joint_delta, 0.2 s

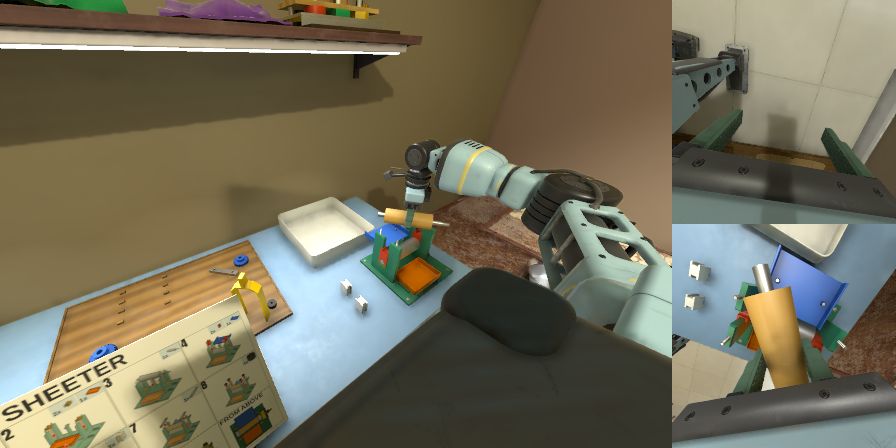R joints 98 71 -86 74 88 -91 -36, 461 -573 1031, 0 0 -100, 63 -78 0, 47. L joints -6 16 -27 39 -160 18 -170, 14 323 417, -1 0 -100, 2 100 0, 110. Torso joints 502. Base. Camera 106 -50 1442, 67 -46 -59, -57 -82 0

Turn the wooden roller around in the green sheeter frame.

R498500506501498496410490 L500500499499501500499500 B500500500
